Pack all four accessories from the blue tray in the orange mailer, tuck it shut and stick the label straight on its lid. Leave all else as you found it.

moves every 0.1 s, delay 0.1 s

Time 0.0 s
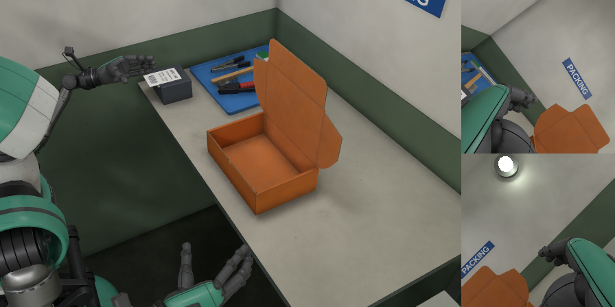C542 R489677378525497597594477475096t515488623i521606624m504606625r487607622l472604602e407753358 L427685547581484444445510417096t515512623i521394624m504394625r487393622l472396602e327754513

hold
R499497500 L500497500
R499492500e498493498 L499492500e499493500
R498485499500500499500e496485498 L498485499e497485499
R498479499e493477499 L498479499500500499500e496477497
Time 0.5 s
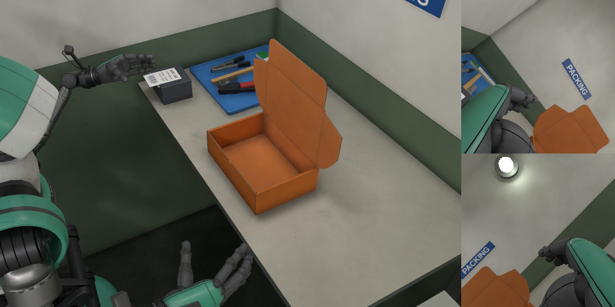C542 R489675378525496597594477475096t515488623i521606624m504606625r487607622l472604602e407752357 L427683547581484444445510417096t515512623i521394624m504394625r487393622l472396602e327754514

R498476499e494474498 L498475499e496474499
R499471500e497471496 L499471500e498472503
R500472500e497472496 L500472500e498473503
R500475500e496474498 L500475500e498474500
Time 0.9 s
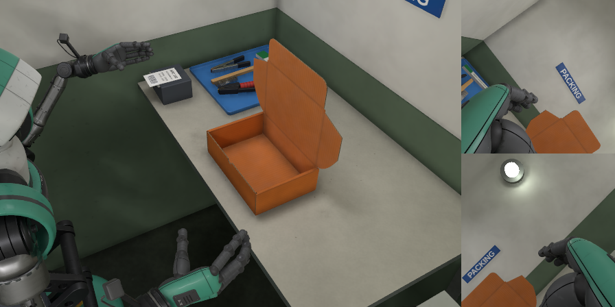C542 R488665378525496597594477475096t515488623i521606624m504606625r487607622l472604602e405742356 L426674546581483444445510417096t515512623i521394624m504394625r487393622l472396602e326744514

R500478500e495475499 L500478500e498475498
R500478500e495475499 L500478500501500500500e498475499
R500478500e495475499 L500478500e498475499
R500478500e496475499 L500477500e498475499
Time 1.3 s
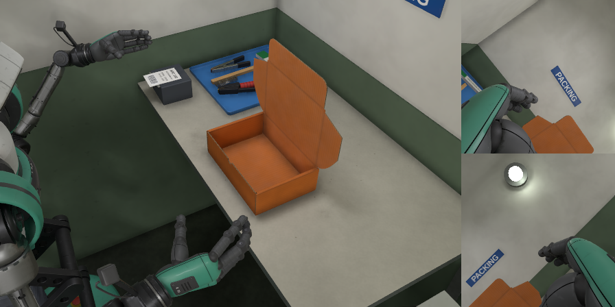C542 R488656378525496597594477475096t515488623i521606624m504606625r487607622l472604602e404732355 L426664546581484444445510417096t515512623i521394624m504394625r487393622l472396602e325734514

R500478500e496475499 L500477500e498475499
R501478500e496475499 L500478501e498475500
R501478500e497475499 L500478501e497475499
R501479501e496476499 L500479500e497476499
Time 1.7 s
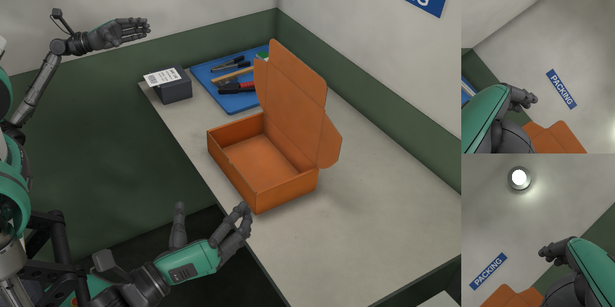C542 R488646378525496597594477475096t515488623i521606624m504606625r487607622l472604602e402721355 L426654546581484444445511417096t515512623i521394624m504394625r487393622l472396602e325724514

R500478501e497476499 L501479500e498476499
R500479500e496476499 L501480500e498476499
R501478500e497475498 L501478500e498475500
R501479500e497476498 L500478501499500501500e498475500
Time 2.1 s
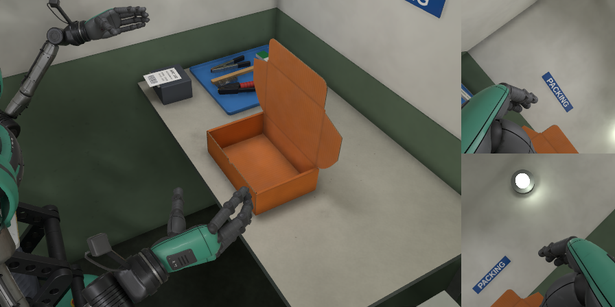C542 R488637378525496597594477475096t515488623i521606624m504606625r487607622l472604602e401712354 L427646546581484444445511417096t515512623i521394624m504394625r487393622l472396602e324714514

R501481500500500501500e496477499 L500481501e498477498
R500486500e494480501 L501487500e496479495
R501493501e494487500 L501493500e496487496
hold
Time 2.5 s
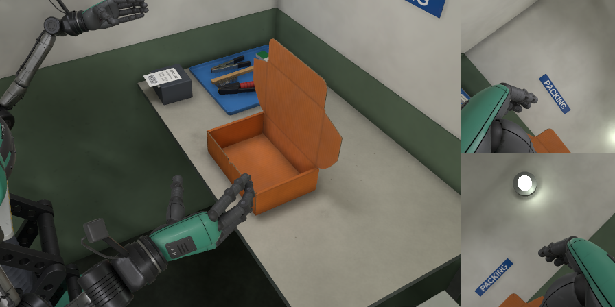C542 R488630378525496597594477475096t515488623i521606624m504606625r487607622l472604602e400702354 L427639546581484444445510417096t515512623i521394624m504394625r487393622l472396602e323705513

L500501501
R500499500
hold
hold
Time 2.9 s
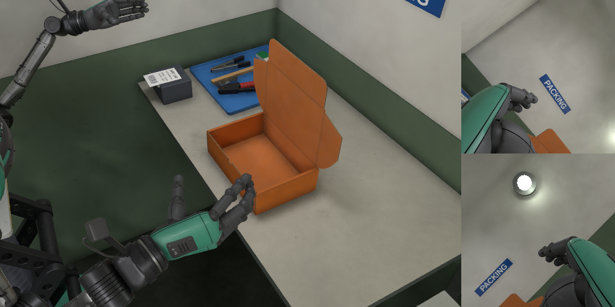C542 R489630378525496597594478475096t515488623i521606624m504606625r487607622l472604602e399701354 L427639547581484444445510417096t515512623i521394624m504394625r487393622l472396602e322703513

hold
Li499500500m500507500r500502500
Li497500500m500533494r500520501l501508504
Li495500500m501555473r501552487l503537506
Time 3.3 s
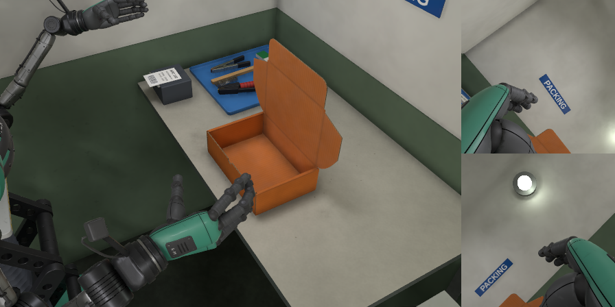C542 R489630378525496597594478475096t515488623i521606624m504606625r487607622l472604602e399701354 L427639547581484444445510417096t515512623i521394624m504395625r487394622l472396602e322703513

Li495500500m502551457r502562458l507561486
Lm502528461r502542447l506554460
Lm501509478r502515460l505527455
Lm501503491r501502486l501504473
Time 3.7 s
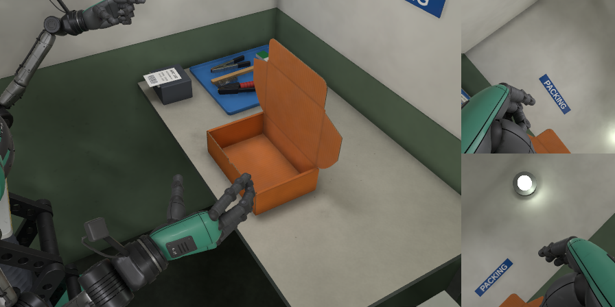C542 R489630378525496597594478475096t515488623i521606624m504606625r487607622l472604602e399701354 L427639547581484444445510417072t515512623i515395624m506456582r489460576l479461579e322703513

Lm500500494r500500498l500500491
Lr500500498
Rr500499500 Lr500500498l500500498
Ri501500500m501500500r500482501l500495503 Lr500500498
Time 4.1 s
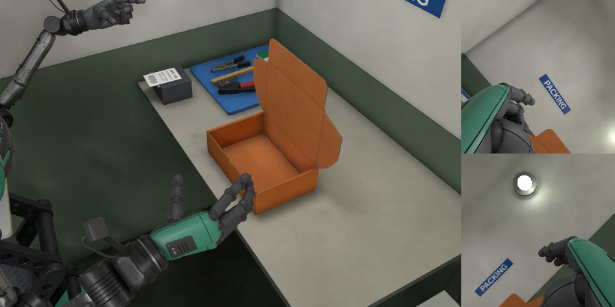C542 R489630378525496597594478475096t515488623i521606624m504606625r487607622l472604602e399701354 L427639547581484444445510417072t515512623i515395624m506456575r490460569l479462563e322703513

Ri502500500r501452490l503467506 Lr500500498l500500498
Ri502500500m502500500r502438461l507440489 Ll500500498
Rr502456449l507442460
Rr501482461l502470455
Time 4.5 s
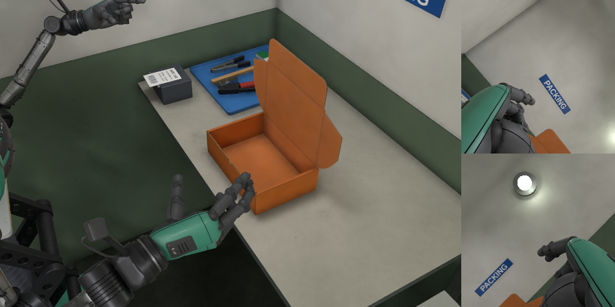C542 R489630378525496597594478475096t515488623i523605624m506606625r489547598l477555602e399701354 L427639547581484444445510417072t515512623i515395624m506456574r490460566l479462560e322703513

Rr501498480l501495469
Rl501501491
Ri501498501r500500495l501500496 Li500502501
R498503500498499499500t500506501i501491501m500494500r500500498 L500502500501500501500t500494502i500512502
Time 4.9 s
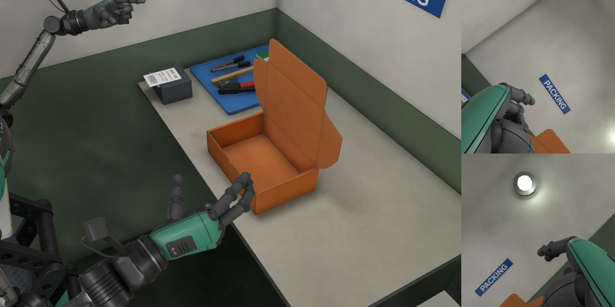C542 R489630378525496597594478475096t515488623i523606624m506606625r490540568l479539562e399701354 L427639547581484444445510417072t515512623i515395624m506456574r490460566l478461560e322703513

R494509499496498498500t500511501i500486501m500488500 L501506501503500503500t500489501i500517501
R488520497492497497500t500511501i500488500m500488500 L501514502507501505500t500489501
R483531496488495496500t500512500i500491500m500488500 L501520504510503508500t500489500i500510500
R481539497485494495500t500506500i500496500m500495500 L501526505512504510500t500489500i500506500
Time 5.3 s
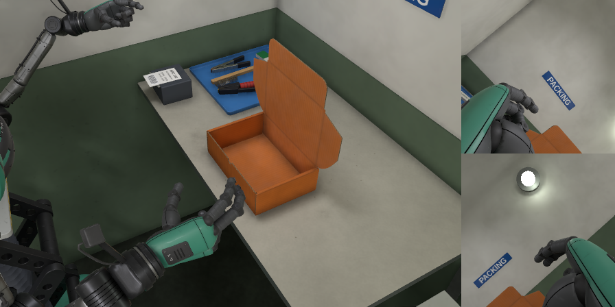C542 R486634378523501597594474478082t515498624i524592626m506596625r490540566l479539560e396702354 L427642547581490443444511418054t515502625i515411625m506456574r490460566l478461560e321703514

R482543498483493495500t500506500i500497500m500495500 L501529505513505511500t500488500i500506500
R484545500482492494500t500504500m500498500l500500499 L502531505514505511500t500495500i500506500r500499500
R487545501482492494500t500511500i500495500m500495500r500500498l500501498 L502531505514505511500t500484499i501519498m500500497r500499498l501499498
R491545503482492494500t500503500i500499500m500499500r500501500l500500499 L502531505515505512500t500498500i500501500m500501500r500499500l500499500
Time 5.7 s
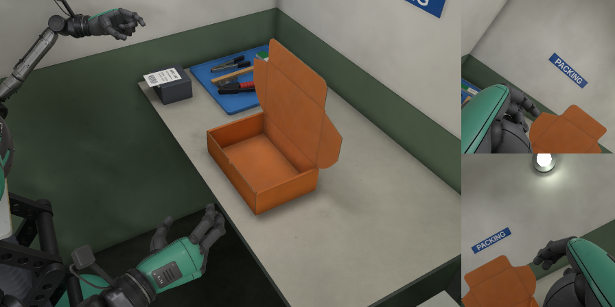C542 R478654377514524596593463496067t515506624i524587625m506589625r490540566l479539560e388704354 L428655549577514438436517425037t515490625i515420625m506456574r490460566l478461560e318700518

R493545504482492494500t500498500i500501500r500500501 L502531505515505512500t500491499i500505499m500501500l500500499
R495546505482492494500r500500501l500500501 L502531505514504512500t500505500i499490501m500500502r500500501l500500501
R497546506482492494500 L503532504514504511500
R499546508482492494500 L502531504514505511500
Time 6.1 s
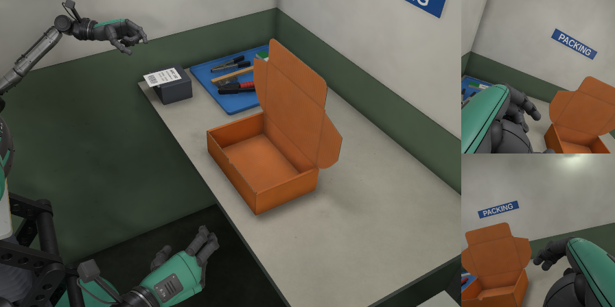C542 R475673378507546588589457515066t515507624i524587626m506588625r490540566l478539559e383705353 L428669551568538438428520433030t515484624i515422625m506457574r490459566l478461559e315696523

R500545508482492494500 L503531504515505512500t500502500
R501545508483493495500 L502531505515505512500
R502542508484493495500 L503532504515505512500
R502535507486495496500 L502530504514504511500
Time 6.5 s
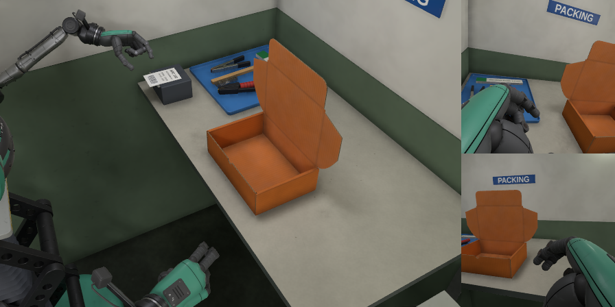C542 R476692381503565576583456535066t515506624i524587626m506588625r490540566l478539560e380704352 L429683553556560443420521443035t515488624i515419626m506456574r490459566l479461559e314692528

R501525505490496497500 L502528503513504510500
R500514503494498498500 L502523503510503508500
L501517502507502506500
R500500500 L501509501505501504500
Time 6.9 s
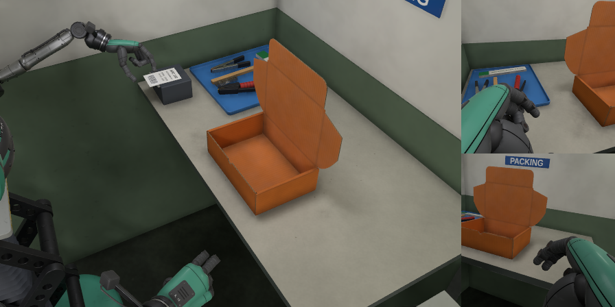C542 R476702383502574567579458544066t515506624i524587626m506588625r490540566l478539560e380704351 L429694554544575451415518451035t515488624i515419626m506456574r490459566l479461559e314689532

L500503500
hold
hold
hold
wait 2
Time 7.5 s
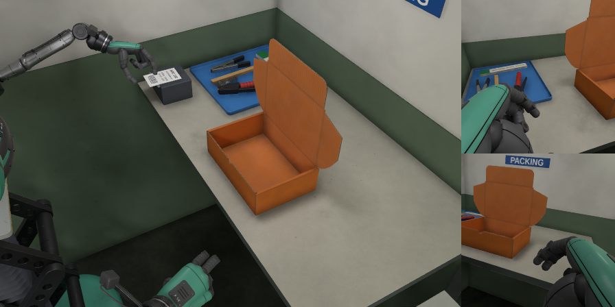C542 R476702382503574567579458544066t515506624i524587626m506588625r490540566l478539560e380704351 L429696554542578454414518452035t515488624i515419626m506456574r490459566l479461559e314688532

Le510513490
Le520523480
L501499500e526527475
Le528523475
